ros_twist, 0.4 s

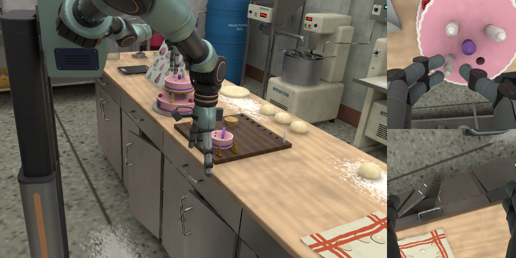R 360 -359 267, 0 0 -100, 0 100 0, 126, tips 0 -75 146, 12 74 147, -12 74 147. L 467 671 210, -2 7 -100, 3 -100 -7, 18, tips 0 18 145, 12 -17 147, -12 -17 147. Base. Camera 132 -1173 727, 22 88 -41, 98 -21 6

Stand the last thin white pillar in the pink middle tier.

right_twist: {linear: {x: 0.000, y: 0.000, z: 0.000}, angular: {x: 0.00, y: 0.00, z: 0.00}}
right_gripper: {position: 0.126}
right_thumb: {thumb_x: 0.000, thumb_y: 0.000, thumb_z: 0.000}
right_index: {index_x: 0.000, index_y: 0.000, index_z: 0.000}
right_middle: {middle_x: 0.000, middle_y: 0.000, middle_z: 0.000}
left_twist: {linear: {x: -0.001, y: -0.001, z: 0.082}, angular: {x: -0.05, y: -0.04, z: 0.94}}
left_gripper: {position: 0.018}
left_thumb: {thumb_x: 0.000, thumb_y: 0.000, thumb_z: 0.000}
left_index: {index_x: 0.000, index_y: 0.000, index_z: 0.000}
left_middle: {middle_x: 0.000, middle_y: 0.000, middle_z: 0.000}
cmd_vel: {linear: {x: 0.000, y: 0.000}, angular: {z: 0.000}}
